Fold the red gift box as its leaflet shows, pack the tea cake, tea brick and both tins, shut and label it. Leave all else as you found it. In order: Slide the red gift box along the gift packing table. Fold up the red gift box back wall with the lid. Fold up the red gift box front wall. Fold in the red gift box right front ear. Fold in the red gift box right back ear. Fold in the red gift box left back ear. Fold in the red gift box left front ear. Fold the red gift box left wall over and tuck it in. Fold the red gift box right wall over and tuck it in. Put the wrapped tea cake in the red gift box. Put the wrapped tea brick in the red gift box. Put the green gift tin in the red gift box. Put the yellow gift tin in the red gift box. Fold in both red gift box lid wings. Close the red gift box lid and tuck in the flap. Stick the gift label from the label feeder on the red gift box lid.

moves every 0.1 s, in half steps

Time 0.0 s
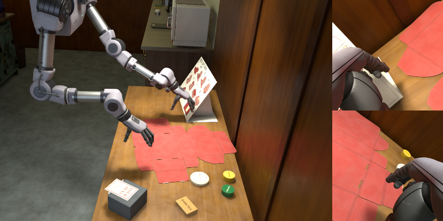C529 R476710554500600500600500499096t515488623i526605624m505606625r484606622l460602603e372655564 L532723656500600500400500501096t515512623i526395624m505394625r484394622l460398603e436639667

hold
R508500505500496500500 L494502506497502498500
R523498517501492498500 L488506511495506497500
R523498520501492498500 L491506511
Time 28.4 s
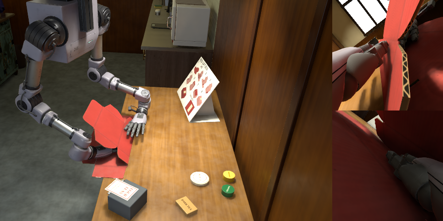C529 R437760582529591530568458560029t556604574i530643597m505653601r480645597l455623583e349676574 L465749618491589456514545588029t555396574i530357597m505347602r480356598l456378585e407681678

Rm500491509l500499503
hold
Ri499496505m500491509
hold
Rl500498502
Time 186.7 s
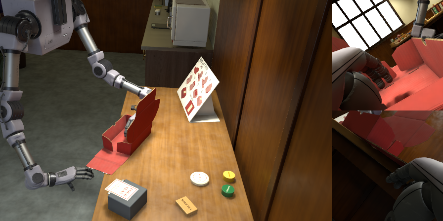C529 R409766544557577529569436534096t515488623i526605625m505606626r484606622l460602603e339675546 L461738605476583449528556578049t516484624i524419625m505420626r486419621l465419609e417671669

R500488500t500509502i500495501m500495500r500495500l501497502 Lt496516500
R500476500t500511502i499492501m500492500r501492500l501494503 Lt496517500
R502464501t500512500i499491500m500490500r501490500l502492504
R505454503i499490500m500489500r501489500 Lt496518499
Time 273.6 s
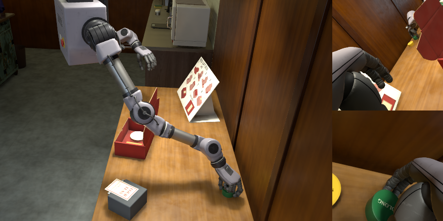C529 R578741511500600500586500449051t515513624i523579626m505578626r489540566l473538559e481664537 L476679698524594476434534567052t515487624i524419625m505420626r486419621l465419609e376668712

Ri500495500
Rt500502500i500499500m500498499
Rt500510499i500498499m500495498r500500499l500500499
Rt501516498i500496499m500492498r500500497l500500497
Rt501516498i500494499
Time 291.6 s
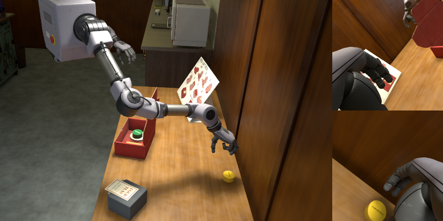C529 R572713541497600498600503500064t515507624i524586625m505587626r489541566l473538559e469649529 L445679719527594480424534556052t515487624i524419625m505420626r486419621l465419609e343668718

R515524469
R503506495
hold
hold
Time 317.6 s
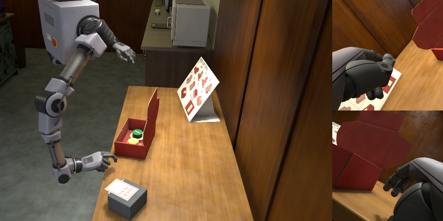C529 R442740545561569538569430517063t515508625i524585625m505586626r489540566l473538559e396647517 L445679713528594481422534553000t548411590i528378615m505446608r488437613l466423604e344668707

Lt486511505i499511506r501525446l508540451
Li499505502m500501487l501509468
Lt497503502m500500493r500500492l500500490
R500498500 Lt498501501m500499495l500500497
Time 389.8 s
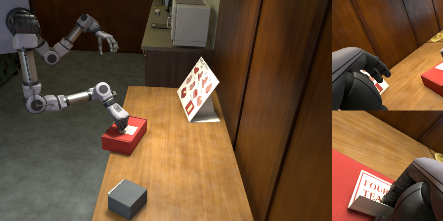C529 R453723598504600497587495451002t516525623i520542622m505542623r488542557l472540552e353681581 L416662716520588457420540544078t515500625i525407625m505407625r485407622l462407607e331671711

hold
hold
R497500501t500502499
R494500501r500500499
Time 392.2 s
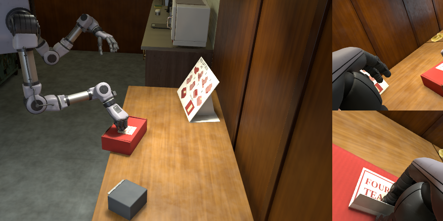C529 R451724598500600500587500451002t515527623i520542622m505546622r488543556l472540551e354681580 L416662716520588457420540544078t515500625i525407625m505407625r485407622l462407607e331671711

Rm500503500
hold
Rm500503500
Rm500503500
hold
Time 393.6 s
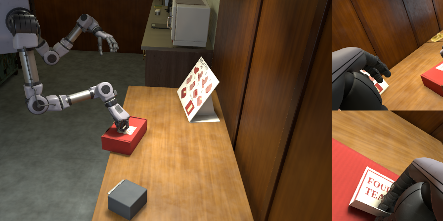C529 R451723599492600503589508456008t515525623i520543623m505553622r488543556l472540551e356680578 L416662716520588457420540544078t515500625i525407625m505407625r485407622l462407607e331671711

R499498502505494508500t500489500i502523502m500514502r500498506l500499504
R499498502505494508500t500485500i503531502m500518503r500498507l500499504
R499498502503496507500t500485500i504542499m500523503r500498506l500499505
R499500502501496506500t500490501i503535497m500519502r500499504l500499504
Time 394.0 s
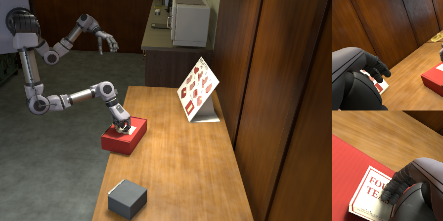C529 R451723599487599506590514459046t515510624i523571623m505571624r489540563l473539556e359680576 L416662716520588457420540544078t515500625i525407625m505407625r485407622l462407607e331671711

R497502501501494503500t500492501i503529497m500520501r500500503l500499504
R497504501t500493501i502522498m500521501r500500502
R496504500499496502500t500491500m500524499
R497504501501494503500t500490500i501510499m500526499
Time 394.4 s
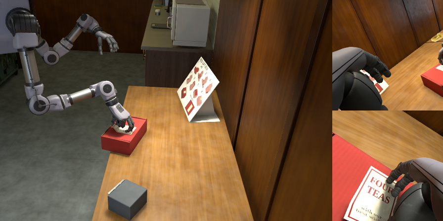C529 R450722599486599505592515463080t515500625i526603620m505587624r489540566l473538559e358680575 L416662716520588457420540544078t515500625i525407625m505407625r485407622l462407607e331671711

R497506501502494501500t500490499i500501503m500528498
R496506500502494501500t500492498i499495505m500528497
Ri499496505m500527497
R494508501501496503500i500499502m500522496
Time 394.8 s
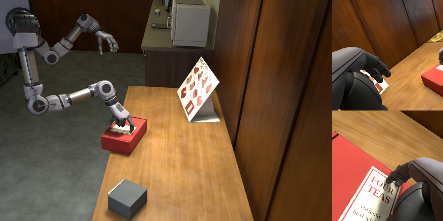C529 R450721600487599505593514466096t515489623i526603625m505613622r489540566l473538559e358680574 L416662716520588457420540544078t515500625i525407625m505407625r485407622l462407607e331671711

R494508501501494503500t500499500i500503500m500514498
R496506500501494503500i500503499m500502500
R496504500502494504500m500486505
R494504501501494503500i500503499m500481506
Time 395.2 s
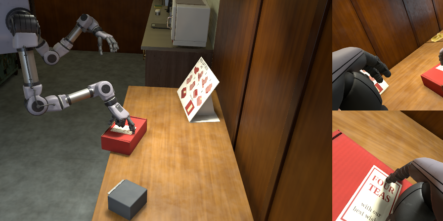C529 R449721599486599504594514470096t515488623i526605625m505625620r489540566l473538559e357679573 L416662716520588457420540544078t515500625i525407625m505407625r485407622l462407607e331671711

R494504501501496503500m500479506
R492506502m500482504
R490506501i500499500m500484503
Rm500485503
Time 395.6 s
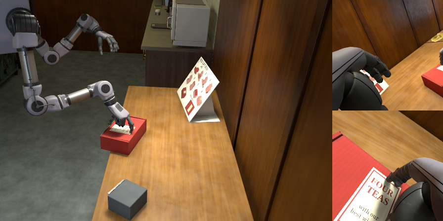C529 R449721599487599504595514472096t515488623i526606624m505609624r489540566l473538559e357679573 L416662716520588457420540544078t515500625i525407625m505407625r485407622l462407607e331671711

R492506502m500488502
R492508502m500490502
R492508502m500495501
R492506502m500498501
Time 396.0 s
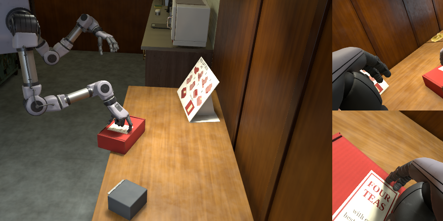C529 R448721600487599504595514472096t515488623i526605624m505600626r489540566l473538559e356679573 L416662716520588457420540544078t515500625i525407625m505407625r485407622l462407607e331671711

Rm500499501
R492506502m500500501
R492506502
R492506502m500501500
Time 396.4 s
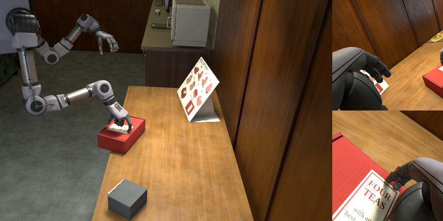C529 R448721600487599504595514472096t515488623i526605624m505603626r489540566l473538559e356679573 L416662716520588457420540544078t515500625i525407625m505407625r485407622l462407607e331671711

R492506502
R492506502m500501500
hold
R493504500
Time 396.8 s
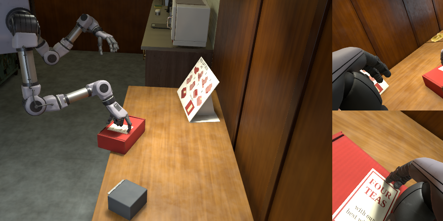C529 R447721600486599504595514472096t515488623i526605624m505606625r489540566l473538559e355679573 L416662716520588457420540544078t515500625i525407625m505407625r485407622l462407607e331671711

R493504500m500499500
R493504500m500499500
R493504500
Rm500497501
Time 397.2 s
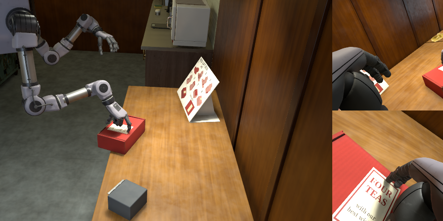C529 R446721600486599504595515472096t515488623i526605624m505609625r489540566l473538559e354679573 L416662716520588457420540544078t515500625i525407625m505407625r485407622l462407607e331671711

R494502501m500496501
Rm500495501
hold
Rm500494501
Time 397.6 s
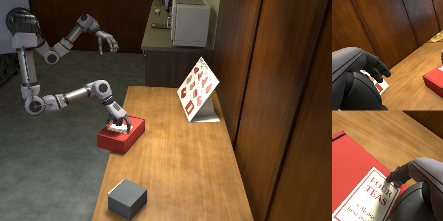C529 R446721600486599504595515472096t515488623i526605624m505609625r489540566l473538559e354680573 L416662716520588457420540544078t515500625i525407625m505407625r485407622l462407607e331671711

hold
R497502501m500494501
R497496501m500494501
R497488501500498500500
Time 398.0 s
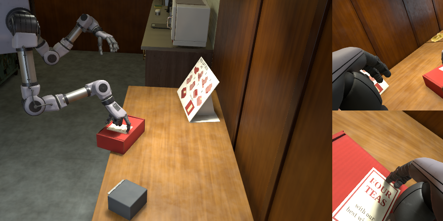C529 R445720600485599504595515472096t515488623i526605624m505606625r489540566l473538559e354679573 L416662716520588457420540544078t515500625i525407625m505407625r485407622l462407607e331671711

R494484501498498492500
R489484502496496481500m500502500
R481490504494496472500m500504499
R476496504493494467500
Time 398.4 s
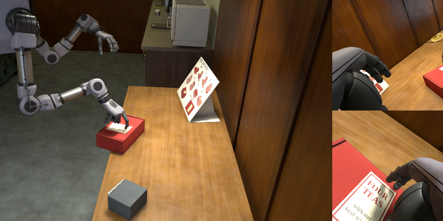C529 R444717600497600501596503474096t515488623i526606624m505604626r489540566l473538559e347680574 L416662716520588457420540544078t515500625i525407625m505407625r485407622l462407607e331671711

R475498503491494466500
R475498503492494464500m500501500
R473498504492496464500
R472500503491494466500
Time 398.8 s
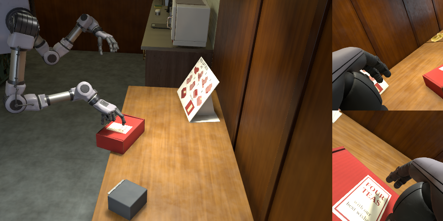C529 R439716601523597495595477478096t515488623i526606624m505606625r489540566l473538559e330678577 L416662716520588457420540544078t515500625i525407625m505407625r485407622l462407607e331671711

R479512503494496472500
R489524502497496482500
R500532500498498492500
R507534497
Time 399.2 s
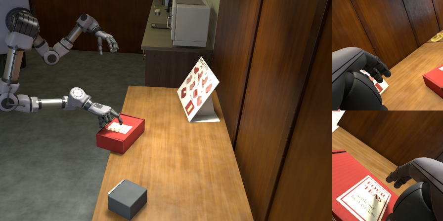C529 R437719601536593493591463482096t515488623i526606624m505607625r489540566l473538559e324676576 L416662716520588457420540544078t515500625i525407625m505407625r485407622l462407607e331671711

R510524495
R513510494
R517502496500496500500
R520500499500494500500
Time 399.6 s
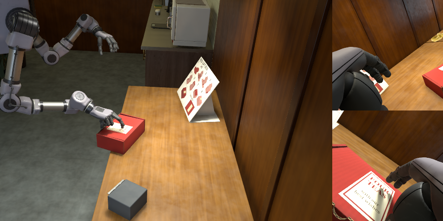C529 R439724600537593493591463483096t515485622i526606624m505607625r489540566l473538559e327677574 L416662716520588457420540544078t515500625i525407625m505407625r485407622l462407607e331671711

R525500497501490498500t500503501
R533500497501488498500
R537500498500488500500t501505501
R539498499500488500500t501506502
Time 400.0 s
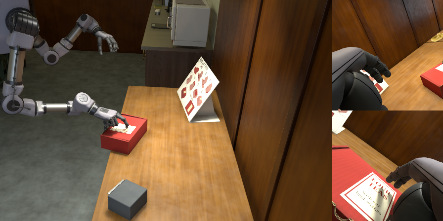C529 R445724600537593496592463490096t515485622i526606624m505607625r489540566l473538559e332677570 L416662716520588457420540544078t515500625i525407625m505407625r485407622l462407607e331671711

R537498498500486500500t501506502
R537498498498486499500t501505502
R536500499499486497500t501505502
R536500499501486498500
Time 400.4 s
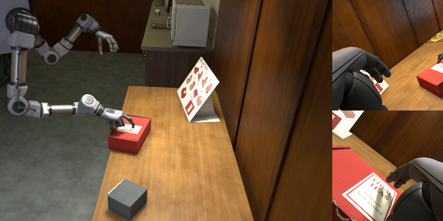C529 R452724600537593499593463498096t515487623i526606624m505607625r489540566l473538559e339677566 L416662716520588457420540544078t515500625i525407625m505407625r485407622l462407607e331671711

R535500497500488500500t501506502
R535498497500488500500
R529498499500490500500
R519498500500492500500
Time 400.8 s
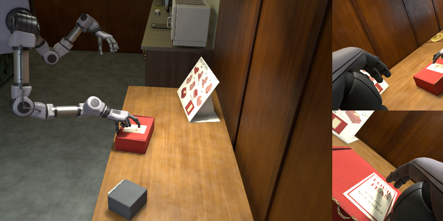C529 R459724599537593503593463507096t515489623i526606624m505607625r489540566l473538559e346677563 L416662716520588457420540544078t515500625i525407625m505407625r485407622l462407607e331671711

R501498503t500503501
R486494503500500500500
R475492503501504510500t500501500
R471490505499508521500t500497499
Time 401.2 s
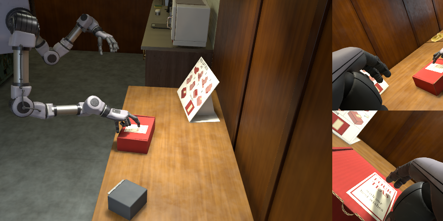C529 R458723600535594503593465508096t516492624i526606624m505607625r489540566l473538559e345676563 L416662716520588457420540544078t515500625i525407625m505407625r485407622l462407607e331671711

R472486506499510528500
R473486509501510532500t500496499
R472486506499510535500
R472488506499510535500
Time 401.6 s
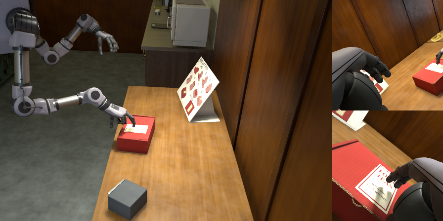C529 R451720601513599501599487501096t515488623i526606624m505606625r489540566l473538559e346678566 L416662716520588457420540544078t515500625i525407625m505407625r485407622l462407607e331671711

R471488508499510535500
R470488507499510535500
R475490505499508528500
R482494503500506522500
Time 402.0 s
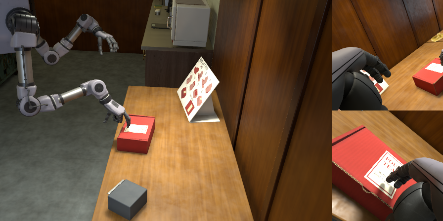C529 R444718602490599501599510494096t515487623i526606624m505606625r489540566l473538559e351679569 L416662716520588457420540544078t515500625i525407625m505407625r485407622l462407607e331671711

R490496501500504512500
R496498500
R500500500499500502500
hold
